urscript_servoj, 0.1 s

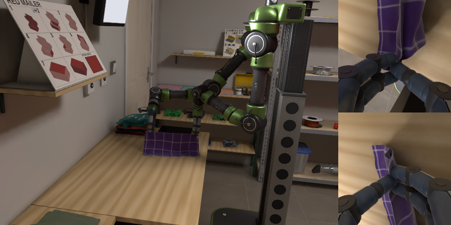R joints -19 33 56 63 -77 93, 619 123 108, -1 40 -92, 12 -91 -40, 0, tips 0 -7 145, 12 4 146, -12 3 146. L joints -31 -7 120 11 -100 131, 367 84 108, -1 40 -92, 15 -90 -40, 0, tips 0 3 145, 12 -6 147, -12 -1 145. Torso joints 659. Base. Camera 245 1743 678, 16 -95 -27, -98 -18 4
servoj([-0.3322, 0.5818, 0.9732, 1.1037, -1.3507, 1.6188]) # right
rq_move(255) # right
set_thumb([0.000, -0.007, 0.145]) # right
set_index([0.012, 0.004, 0.146]) # right
set_middle([-0.012, 0.003, 0.146]) # right
servoj([-0.5338, -0.1280, 2.0960, 0.1904, -1.7381, 2.2910]) # left
rq_move(255) # left
set_thumb([0.000, 0.003, 0.145]) # left
set_index([0.012, -0.006, 0.147]) # left
set_middle([-0.012, -0.001, 0.145]) # left
set_torso([0.659])
set_base([0.000, 0.000, 0.0000])

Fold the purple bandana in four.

servoj([-0.3662, 0.5796, 1.0857, 0.9682, -1.3802, 1.7828]) # right
set_thumb([0.000, 0.014, 0.133]) # right
set_index([0.012, -0.012, 0.138]) # right
set_middle([-0.012, -0.013, 0.138]) # right
servoj([-0.4469, -0.1544, 2.1904, 0.3104, -1.7813, 2.2345]) # left
set_thumb([0.000, -0.017, 0.133]) # left
set_index([0.012, 0.013, 0.137]) # left
set_middle([-0.012, 0.012, 0.137]) # left
